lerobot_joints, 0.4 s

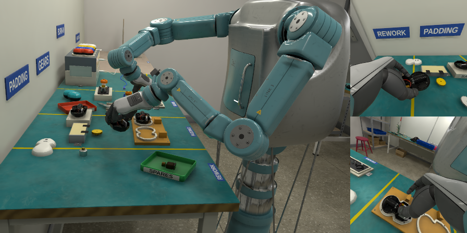R joints 86 27 -103 82 103 -108 -116, 404 -238 100, 2 -37 -93, -100 -2 -2, 27, tips 15 18 124, 15 76 125, 6 43 74. L joints 32 12 -50 108 -4 -75 92, 509 -7 99, 25 -54 -80, -91 -41 0, 22, tips 15 -22 124, 15 -74 125, 6 -45 63. Torso joints 323. Base. Camera 528 940 431, -20 -93 -31, -98 18 9
{"right_j1.pos": 86.5, "right_j2.pos": 27.5, "right_j3.pos": -102.5, "right_j4.pos": 82.5, "right_j5.pos": 102.7, "right_j6.pos": -108.5, "right_j7.pos": -116.5, "right_grip.pos": 28, "right_thumb_x.pos": 15.1, "right_thumb_y.pos": 17.7, "right_thumb_z.pos": 124.2, "right_index_x.pos": 15.1, "right_index_y.pos": 75.6, "right_index_z.pos": 125.4, "right_middle_x.pos": 6.3, "right_middle_y.pos": 43.4, "right_middle_z.pos": 73.8, "left_j1.pos": 31.9, "left_j2.pos": 12.5, "left_j3.pos": -49.9, "left_j4.pos": 108.0, "left_j5.pos": -3.9, "left_j6.pos": -74.8, "left_j7.pos": 92.0, "left_grip.pos": 23, "left_thumb_x.pos": 14.8, "left_thumb_y.pos": -22.1, "left_thumb_z.pos": 124.4, "left_index_x.pos": 15.1, "left_index_y.pos": -73.6, "left_index_z.pos": 125.0, "left_middle_x.pos": 6.3, "left_middle_y.pos": -45.0, "left_middle_z.pos": 62.7, "t1.pos": 322.7, "forward.pos": 0.0, "left.pos": 0.0, "turn_left.pos": 0.0}

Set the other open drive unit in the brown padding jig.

{"right_j1.pos": 86.5, "right_j2.pos": 27.4, "right_j3.pos": -102.6, "right_j4.pos": 82.4, "right_j5.pos": 102.7, "right_j6.pos": -108.5, "right_j7.pos": -116.5, "right_grip.pos": 28, "right_thumb_x.pos": 15.0, "right_thumb_y.pos": 17.3, "right_thumb_z.pos": 124.2, "right_index_x.pos": 15.1, "right_index_y.pos": 75.6, "right_index_z.pos": 125.4, "right_middle_x.pos": 6.3, "right_middle_y.pos": 43.5, "right_middle_z.pos": 73.7, "left_j1.pos": 31.7, "left_j2.pos": 12.8, "left_j3.pos": -57.0, "left_j4.pos": 111.1, "left_j5.pos": 4.1, "left_j6.pos": -68.6, "left_j7.pos": 83.1, "left_grip.pos": 7, "left_thumb_x.pos": 15.4, "left_thumb_y.pos": -34.4, "left_thumb_z.pos": 121.4, "left_index_x.pos": 16.4, "left_index_y.pos": -61.3, "left_index_z.pos": 122.8, "left_middle_x.pos": 6.3, "left_middle_y.pos": -45.0, "left_middle_z.pos": 62.6, "t1.pos": 323.1, "forward.pos": -0.2, "left.pos": 0.0, "turn_left.pos": 0.0}
